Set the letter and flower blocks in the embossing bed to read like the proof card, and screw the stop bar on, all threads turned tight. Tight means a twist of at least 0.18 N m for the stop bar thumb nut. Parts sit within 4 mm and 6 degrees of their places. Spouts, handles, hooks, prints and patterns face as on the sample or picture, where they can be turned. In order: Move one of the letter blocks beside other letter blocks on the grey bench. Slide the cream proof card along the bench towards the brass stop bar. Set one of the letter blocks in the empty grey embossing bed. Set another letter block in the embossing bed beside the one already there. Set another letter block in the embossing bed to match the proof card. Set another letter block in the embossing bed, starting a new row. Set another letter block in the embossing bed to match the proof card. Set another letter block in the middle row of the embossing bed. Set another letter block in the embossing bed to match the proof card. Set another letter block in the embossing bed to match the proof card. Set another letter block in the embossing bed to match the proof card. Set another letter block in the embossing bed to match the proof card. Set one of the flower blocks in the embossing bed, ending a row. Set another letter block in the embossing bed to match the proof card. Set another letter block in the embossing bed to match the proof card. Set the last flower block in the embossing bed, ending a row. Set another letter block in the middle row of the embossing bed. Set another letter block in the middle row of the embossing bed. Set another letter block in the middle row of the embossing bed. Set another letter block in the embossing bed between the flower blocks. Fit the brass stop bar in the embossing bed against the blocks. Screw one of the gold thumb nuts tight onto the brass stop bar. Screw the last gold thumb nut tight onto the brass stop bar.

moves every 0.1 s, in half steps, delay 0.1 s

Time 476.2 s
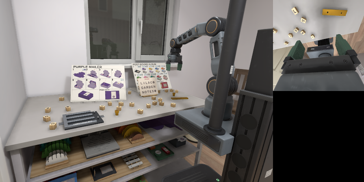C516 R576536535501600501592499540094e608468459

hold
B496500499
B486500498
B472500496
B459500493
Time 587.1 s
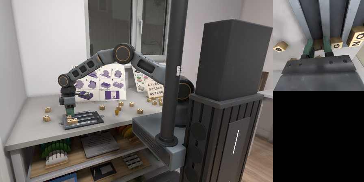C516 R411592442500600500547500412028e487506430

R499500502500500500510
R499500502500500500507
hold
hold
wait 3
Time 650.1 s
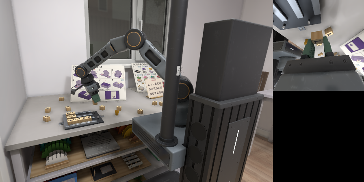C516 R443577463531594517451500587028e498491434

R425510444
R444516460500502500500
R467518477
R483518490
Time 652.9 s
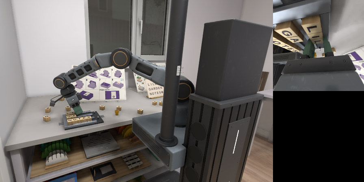C516 R422590447531594516453500588028e484511429

hold
R500500500500500500510
R500500500500500500507
hold
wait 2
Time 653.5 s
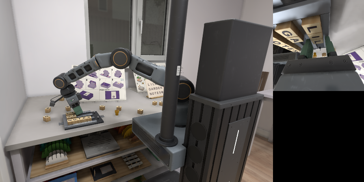C516 R421590447531594516453500588038e484511429

hold
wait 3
R498490499
R498478499499500502500
R502464501
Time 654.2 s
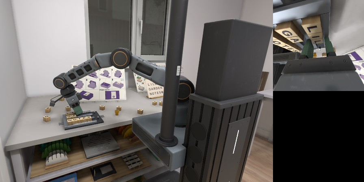C516 R421589447531594516453500588035e484511429

R509460504499500502465
R520470514501500503500
R534488525502500505500
R552500540501500507500
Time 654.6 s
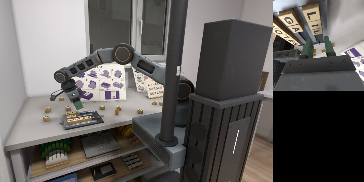C516 R423582448529594516453500588035e487505429

R566502552503500508500
R578504560502500510500
R585506563503500512500
R590506568503500512500
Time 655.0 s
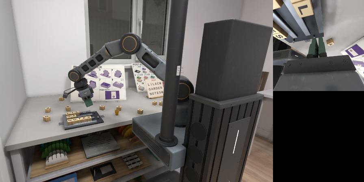C516 R434582457525595518453496588005e496493433

R588504567504498511500
R590504568504498511500
R588504567503500512500
R588504567503500512500
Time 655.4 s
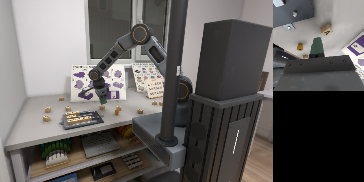C516 R455584472515597520453489587000e509482438

R588504567504500511500
R588502567504500511500
R588502567503500512500
R588502567503498512500
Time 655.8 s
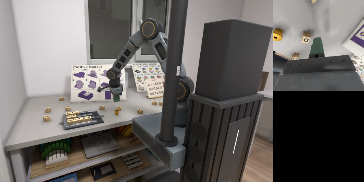C516 R474585486506597522454483587000e521476442

R588502567504498511500
R588502567504500511500
R588500567504500511500
R588500567503500512500
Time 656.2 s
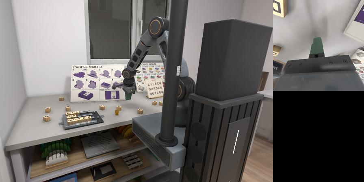C516 R492585500497597523455478586000e531474446

R588498567503498512500
R588498567504498511500
R588498567504498511500
R588500567503500512500
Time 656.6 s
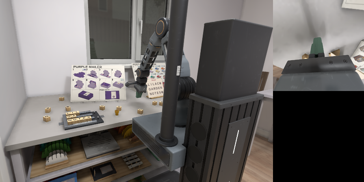C516 R511585514488596525456472585000e540473451

R588498567503500512500
R588498567504498511500
R588498567504498511500
R588498567504498511500
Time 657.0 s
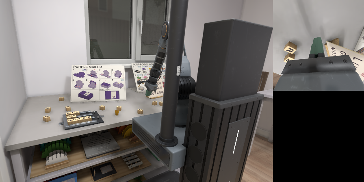C516 R527585526480594526459468585000e548475458

R589496565504498511500
R581498561504498511500
R573502555504498511500
R561508545503500508500
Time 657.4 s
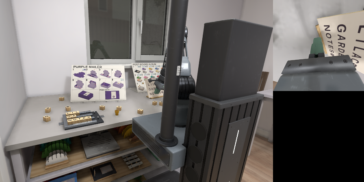C516 R547584541471592528461462584000e558480466

R544514532502500505500
R526520519501500503500
R512522508
R504518502
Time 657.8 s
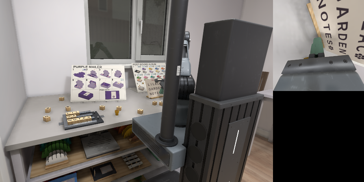C516 R557587548467590529462459583000e563485472

R502510501
R500506500
hold
hold
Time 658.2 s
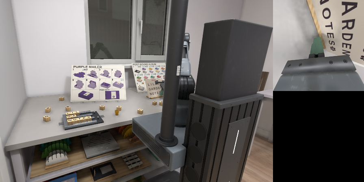C516 R558590549467590529462459583000e564487474

hold
hold
R489502510
R478506518
R473510520
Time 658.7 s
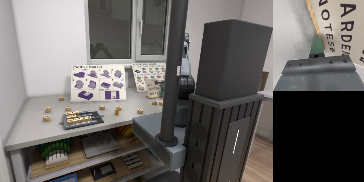C516 R556590550467590529462459583000e563487474

R474508516
R477504516
R477500516
R473500518
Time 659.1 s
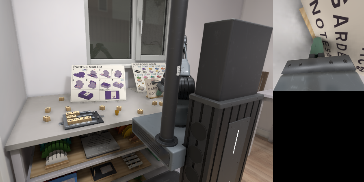C516 R551592554467590529462459583000e561490477

R470500521
R466502524
R465502523
R465502523
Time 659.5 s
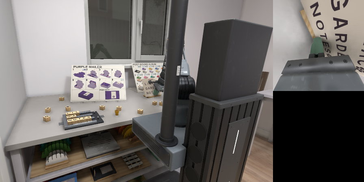C516 R545592558467590529462459583000e558492479

R470500521
R476500517
R484498510
R504492497
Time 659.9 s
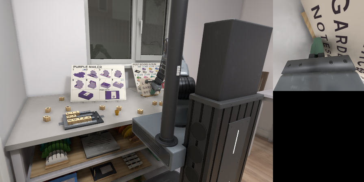C516 R539591562467590529462459583000e555494481

R520488485
R520488485
R509494495
hold
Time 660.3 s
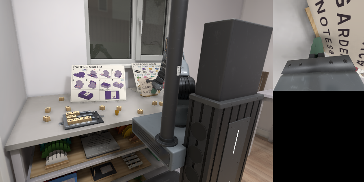C516 R542590560467590530462459583000e556492479

hold
R500492500
R500482500
R504472502501500498500
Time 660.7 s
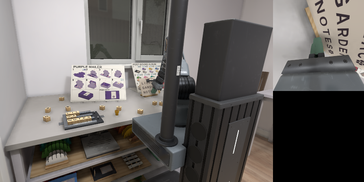C516 R542589560467590529462459583000e556492479

R509468504503500495500
R523474513506500487500
R538480523509500478500
R561478534512498466500
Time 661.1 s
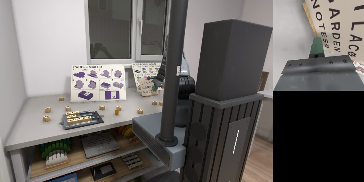C516 R544583561471590531460459582000e556489477

R577472544516498457540
R589472554518498449540
R594476563520498445540
R593486569518498444540
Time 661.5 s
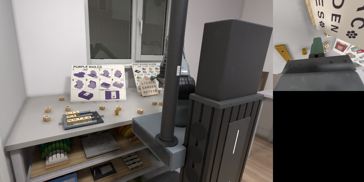C516 R561577572502591542446465577000e557490477

R589498574515498445540
R583512582515498445540
R577524584514498447533
R567526581513498451500
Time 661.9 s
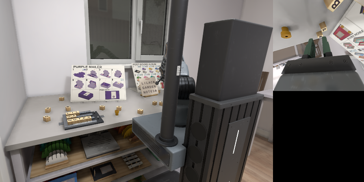C516 R579578588534578552434481572028e558499485

R559522575511498454500
R546518560508500461500
R536516544506500470500
R522514528504500482500
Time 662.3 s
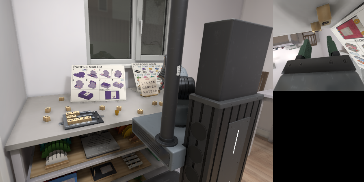C516 R591582602554562557429497571047e559518494

R511512514502500492500
R505508507502500496500
R503506504
hold
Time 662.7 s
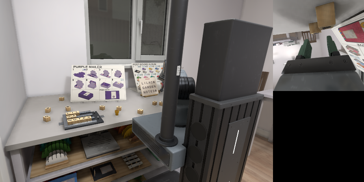C516 R593584605558557558429500571047e559526497

hold
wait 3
R503506499
R508512502
R511518505
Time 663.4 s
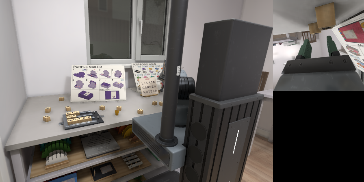C516 R593584605558557558429500571047e559527497

R512520508499502502500
R512516508
R510514507500500500476
R506510505
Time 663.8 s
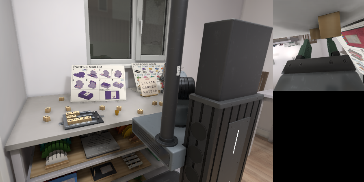C516 R596588607558558557430500571047e560533498

R503506504
R501504503
hold
R500500500
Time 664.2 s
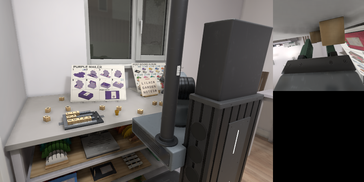C516 R597590607558557558430500571035e561536498

hold
hold
R500500500500500500494
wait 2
R491484491
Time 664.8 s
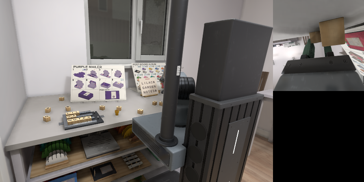C516 R597590607558557558430500571028e561536498

R482466482
R470444470
R463436462
R456426457
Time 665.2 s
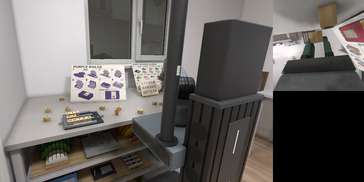C516 R593584604558557558429500571028e559525496

R455426456
R456430457
R457438455
R458460453498502499500
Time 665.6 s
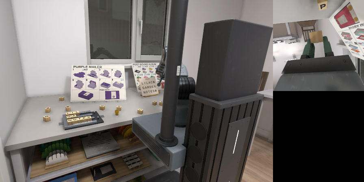C516 R583567594558557558429500571028e555505489

R455482447498504499500
R444498433
R432506420499504502500
R423508407499506502500
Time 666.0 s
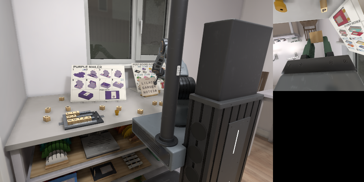C516 R572563581559557557430500572028e550494481

R417510400497508501500
R416508397498506499500
R414508397500506500500
R415510399499506502500
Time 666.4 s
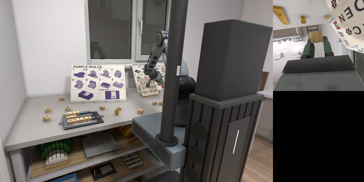C516 R555565561561558555433500574028e542485471

R414510398497508501500
R415510399
R415510399498506499500
R414508397500508500500
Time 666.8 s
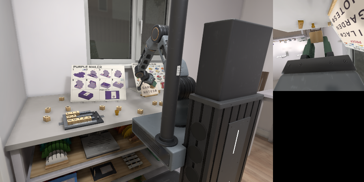C516 R538567540563558552436500577028e535480461

R414508397499508502500
R414508397497506501500
R413510396498506499500
R412510397498506499500
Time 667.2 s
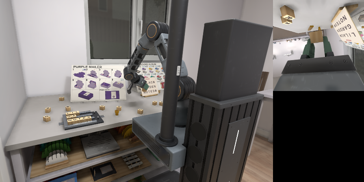C516 R520568518565558549440500580028e527477452

R414510398498506499500
R414508398499506502500
R413510396499508502500
R414508397498508499500
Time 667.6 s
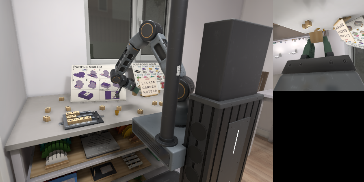C516 R502570497567558547443500582028e518478444

R413510396498506499500
R414508398498506499500
R414508398498506499500
R411510395500506500500
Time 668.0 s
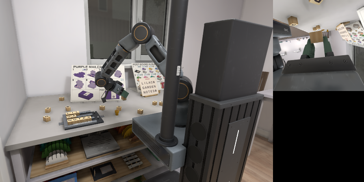C516 R484571476569558544446500584028e508482436

R411510395499506502500
R413508396497506501500
R414508397498506499500
R419510401500506500500
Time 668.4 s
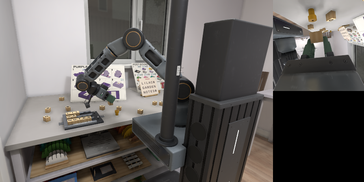C516 R466573454571558541450500586028e498490428

R424514410500506500500
R441516429
R455520445498504499500
R474520467
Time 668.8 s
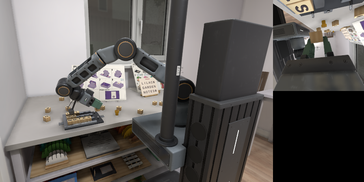C516 R452575437572557539452500588028e489501420

R487520485
R495516496
R498510499
R498506499
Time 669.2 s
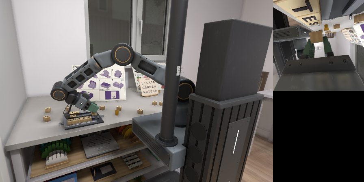C516 R449579434573557538453500589028e486506418

hold
hold
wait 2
R501508503
R503516504
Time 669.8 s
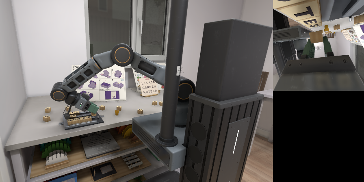C516 R449579434573558538453500588028e485507418

R503526504499498502500
R501528503
R502526501
R500524500
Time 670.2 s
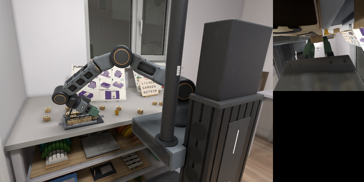C516 R450585435572558538453500588028e484509418

R500518500
R500512500
R498506499
R496504498
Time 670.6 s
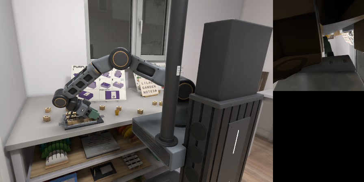C516 R450588435572558538453500588028e483511418

R496504498500500500500
R496504498
hold
hold
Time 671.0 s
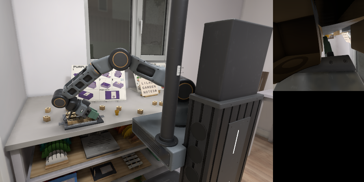C516 R449588435572558539453500588028e483512418

hold
R498504499
R496504498
hold
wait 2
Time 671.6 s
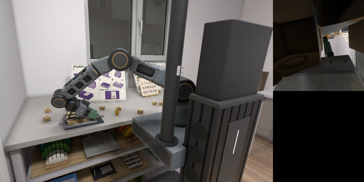C516 R449588434572558539453500588028e483512417

R498504499
R496504498
hold
hold
R500500500500500500500
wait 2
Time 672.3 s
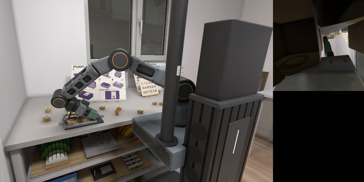C516 R448588434572558539453500588028e483512417

hold
R498500499500500500510
R498500499500500500507
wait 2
R500500500
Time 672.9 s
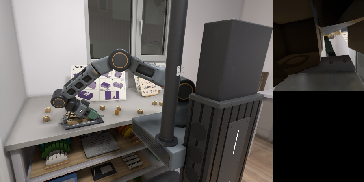C516 R448588434572558539453500588033e483512417

hold
hold
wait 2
R500486500
R498468499
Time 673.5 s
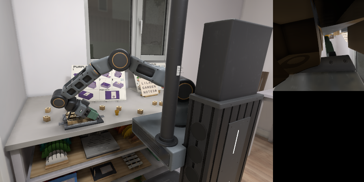C516 R448588434572558539453500588035e483512417

R499446502499500502500
R502440505496498503500
R506460520489496508500
R509492537482494514500
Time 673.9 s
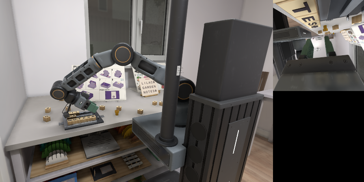C516 R448578435571559538452500588035e486506418

R511516561473490523500
R510528576467486531500
R509530587464482538500
R505528591462478542500
